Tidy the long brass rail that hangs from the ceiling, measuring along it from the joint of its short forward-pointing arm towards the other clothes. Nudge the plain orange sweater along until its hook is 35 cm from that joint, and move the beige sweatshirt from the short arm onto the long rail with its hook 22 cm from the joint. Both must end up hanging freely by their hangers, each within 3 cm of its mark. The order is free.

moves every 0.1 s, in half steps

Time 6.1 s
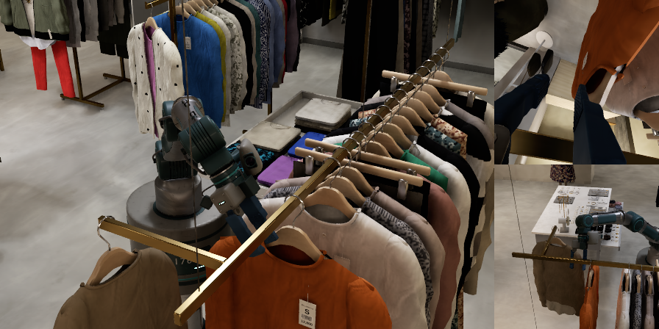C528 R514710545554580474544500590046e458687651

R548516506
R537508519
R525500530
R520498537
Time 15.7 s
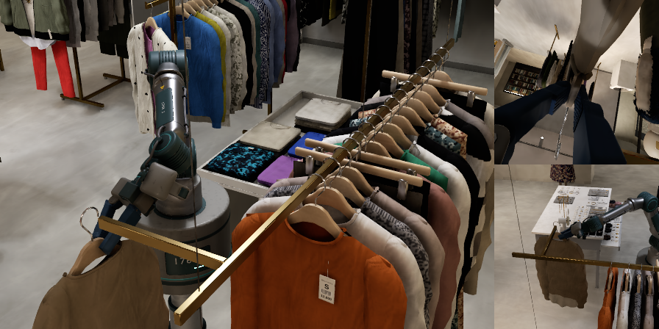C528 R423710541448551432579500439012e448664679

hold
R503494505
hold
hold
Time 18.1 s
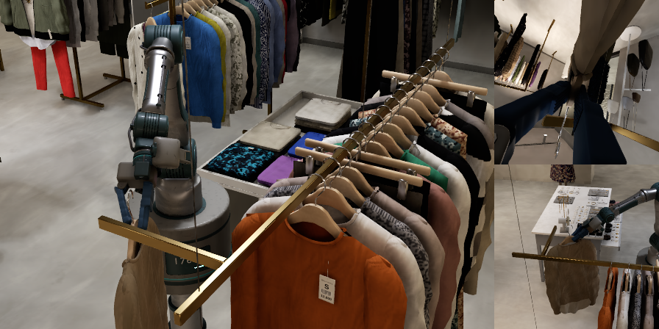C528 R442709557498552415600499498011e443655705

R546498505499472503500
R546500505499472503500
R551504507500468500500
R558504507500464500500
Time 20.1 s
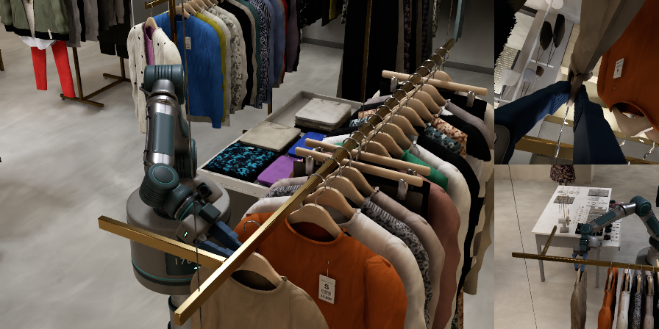C528 R501722548577546456550500587011e446670669

R501494502494500494500
hold
R497496504503500501500
R498494505504500503500
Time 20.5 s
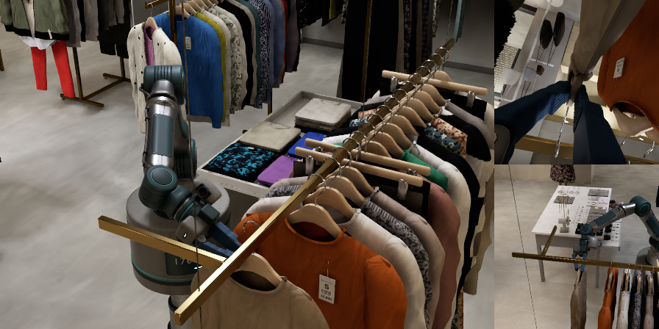C528 R501722547578545455550500587011e446670669

hold
R502494504495500496500
hold
hold
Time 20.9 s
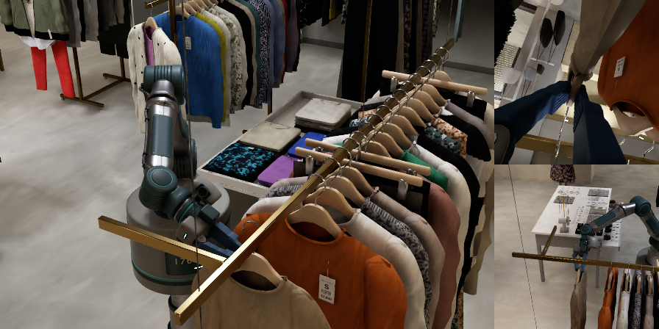C528 R501722547578545455550499587011e445670669

R513494495
R526492486494500494500
R541496478496500493500
R547496477498500496500
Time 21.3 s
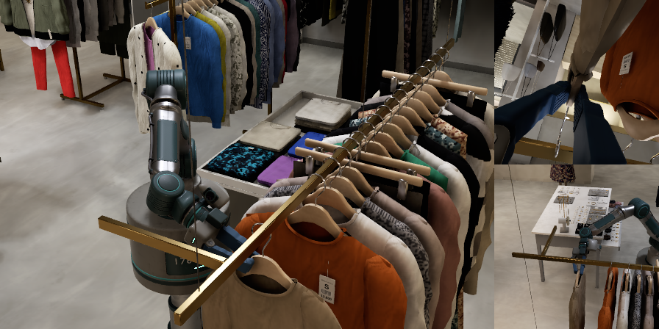C528 R507722543579541455550500587011e447672666

R550496475498500496500
R549492474494500494500
R548492475495500491500
R545492478497502495500
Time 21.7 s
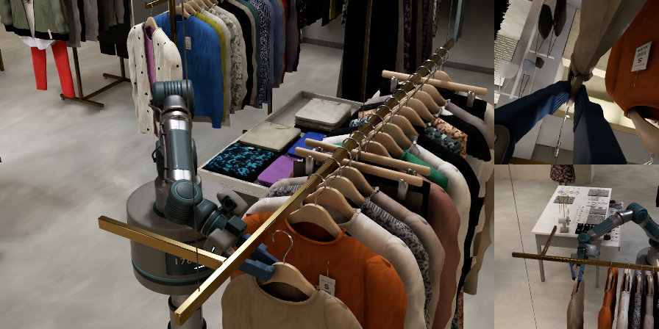C528 R518722537580538454550500587011e452677660

R541480483
R533468489494500494500
R521460498
R512458505498500496500
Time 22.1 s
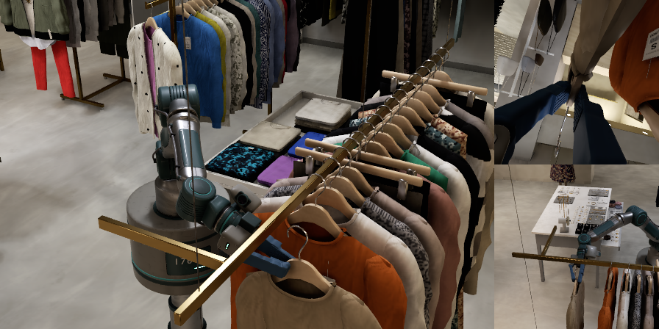C528 R525717535581537454550499587011e455680658

R507452512
R506450515494500494500
R506450515
R506456515
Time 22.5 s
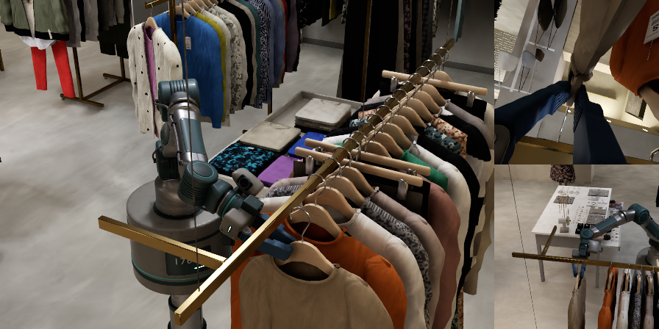C528 R526707537581536453550500587011e455677661

R500462516
R492466518
R484476522
R481486524
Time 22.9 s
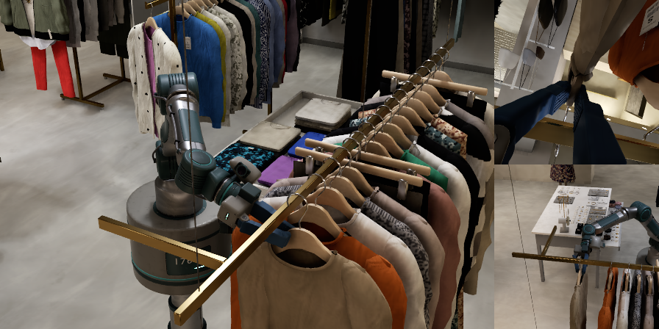C528 R524702541581535453550500587011e454674664

R481492524501500502500
R480494522
R481496519
R481498519
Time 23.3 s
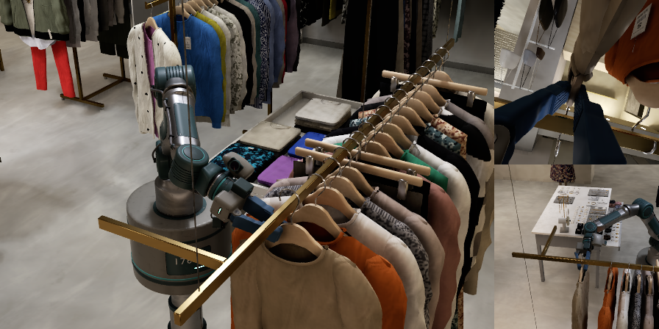C528 R520702545581534453550501586011e452671669

R487504518503500501500
R494508514
R495514512500500500500
R498516508
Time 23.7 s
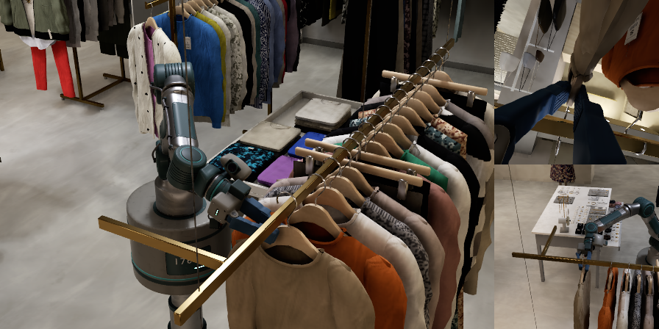C528 R519705547581536453550500586011e452670670

R498516510502498504500
R498512510499498503500
R498510508498500501500
R498512508501500502500
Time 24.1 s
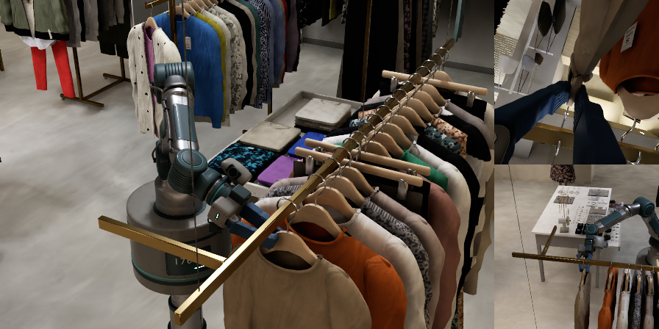C528 R519710548580539454550501587011e452669671

R496512509505500504500
R498506505501500502500
R500498504
hold
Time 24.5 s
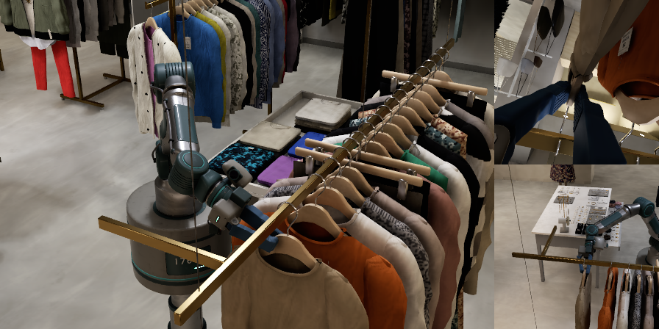C528 R519712548579541454550500587011e452669671

hold
hold
R503500501496500497528
R499498503500500500500
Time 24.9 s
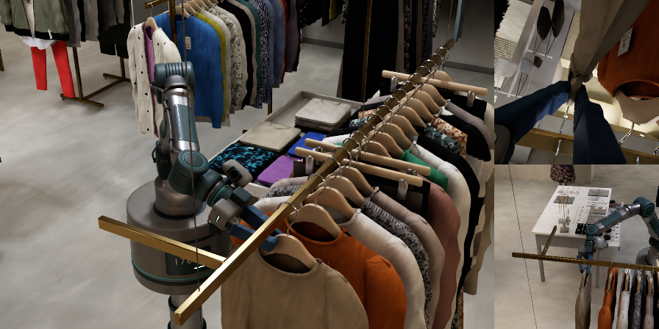C528 R519712548579541454550500586011e452669671

hold
hold
hold
R501500502
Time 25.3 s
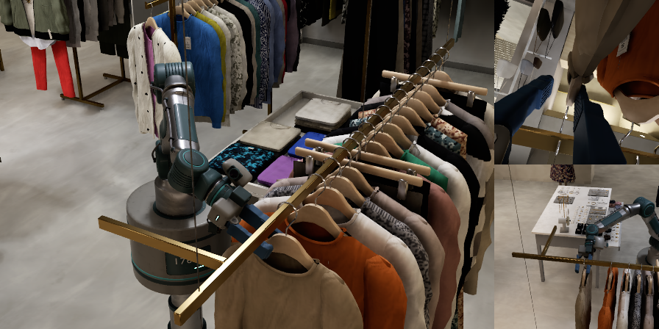C528 R518712549578542455550500587040e452670671

hold
R501498506
hold
R497494511
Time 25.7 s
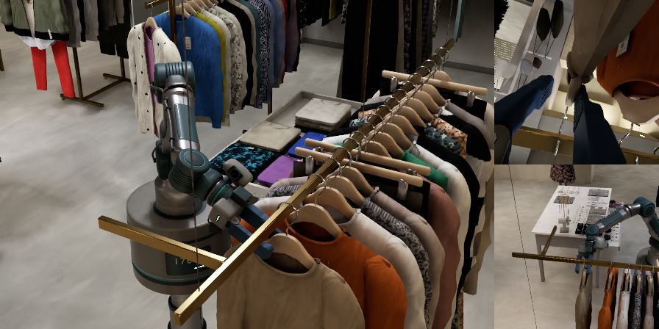C528 R519712549579542455550500587040e452669671

R490492515
R476484522501500502500
R461476530502502504500
R446468538504504507500
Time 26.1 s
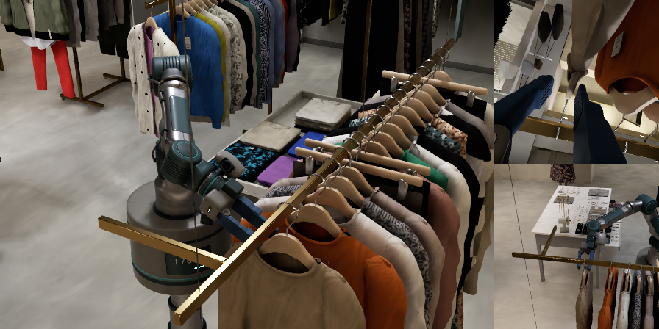C528 R512708554577544454551500586040e450666675

R432462543507506512500
R422460546510506515500
R419458548511508517500
R420458545511508517500
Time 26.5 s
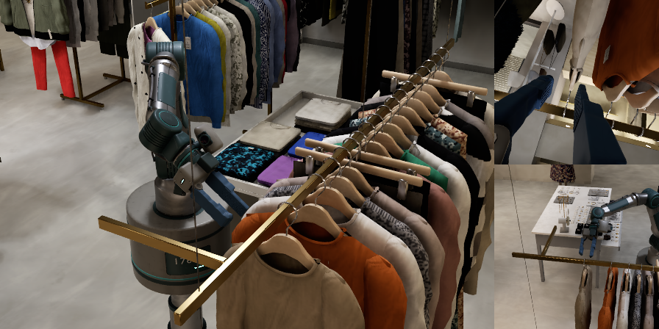C528 R496700563569555453556500583040e445661687

R426460544511508517500
R444472532509506513500
R466480521506502508500
R482490509
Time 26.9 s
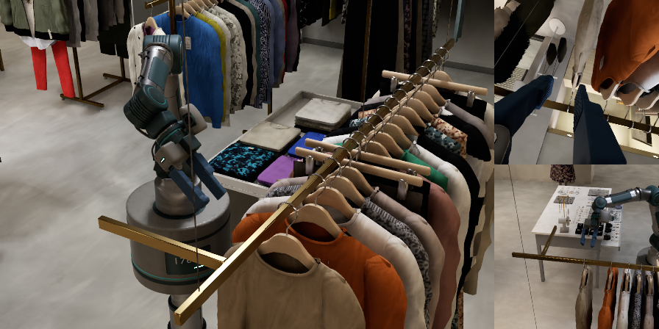C528 R485695569564562455559500581040e443658693

R496496505501500502500
hold
hold
hold
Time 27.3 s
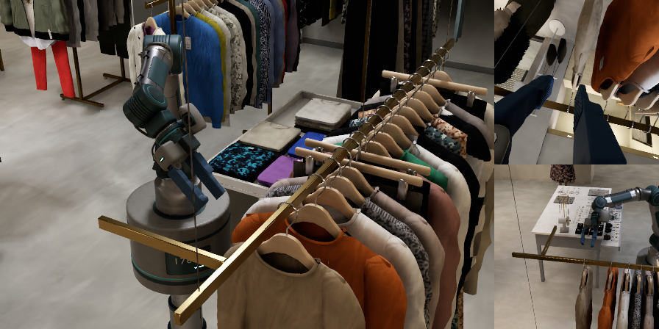C528 R485695569563563455559500581040e443658693

hold
hold
R500500504
hold
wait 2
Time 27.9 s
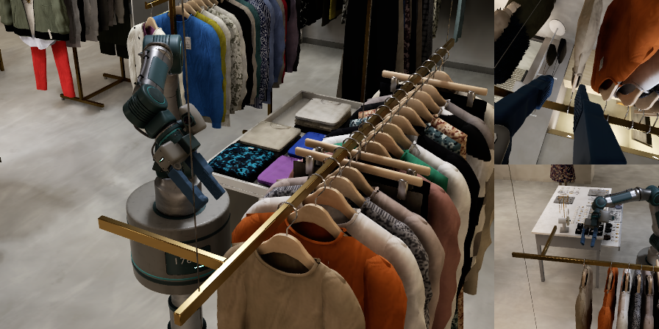C528 R485695569563563455559500581040e443658693

hold
hold
hold
hold
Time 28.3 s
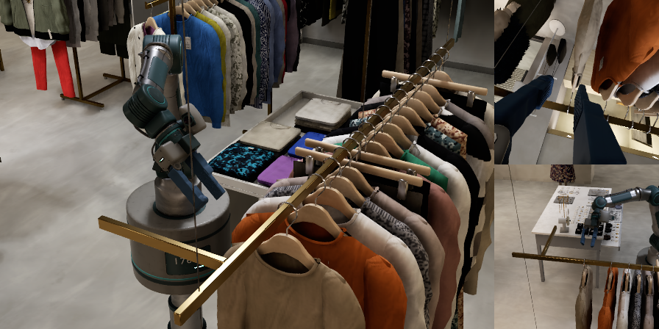C528 R485695569563563455559500581040e443658693

hold
hold
hold
hold
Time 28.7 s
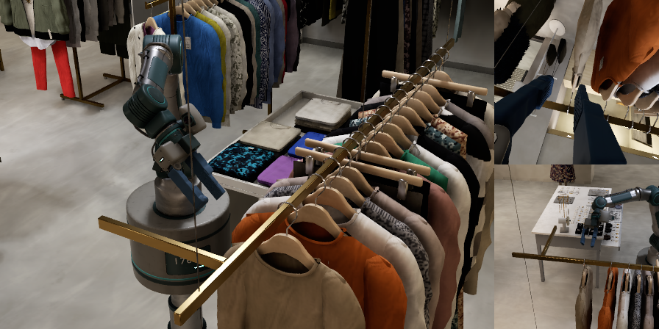C528 R485695569563563455559500581040e443658693

done
